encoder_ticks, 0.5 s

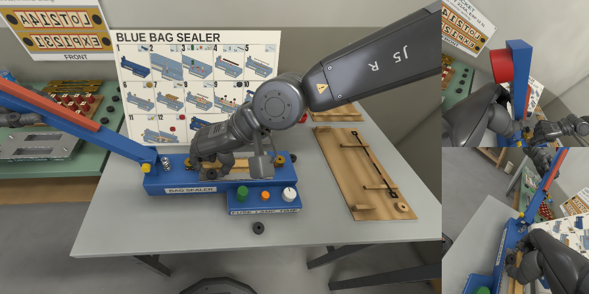R joints 151 19 -140 122 -31 13 152, 394 -4 88, 0 0 -100, 27 96 0, 15, tips 15 25 124, 16 67 125, 7 44 66, -10 42 58, -22 41 53. L joints 97 97 -82 117 164 -36 11, 432 269 243, -3 -99 -17, -100 3 0, 16, tips 15 -25 124, 15 -66 126, 6 -45 62, -10 -43 55, -22 -41 51. Torso joints 170. Base. Head -4 40. Camera 167 -4 445, 63 -6 -77, -7 -100 1
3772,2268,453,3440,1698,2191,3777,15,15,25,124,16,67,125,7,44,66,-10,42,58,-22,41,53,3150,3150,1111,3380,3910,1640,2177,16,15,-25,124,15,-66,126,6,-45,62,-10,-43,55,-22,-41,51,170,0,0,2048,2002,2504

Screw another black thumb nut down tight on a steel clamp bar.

3474,2318,742,3180,1690,2733,3216,17,15,24,124,16,70,125,6,43,74,-10,41,64,-22,40,58,3149,3151,1108,3378,3914,1639,2171,1,18,-39,121,17,-51,122,6,-45,62,-10,-43,55,-21,-41,51,172,0,0,2048,2002,2503
